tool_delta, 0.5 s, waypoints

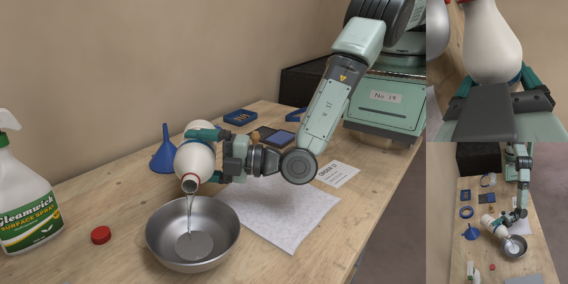R -52 288 527, -97 0 25, 0 -100 3, 87. Camera 402, -1 44 90, 100 2 0

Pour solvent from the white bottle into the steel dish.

R500502500499500497490
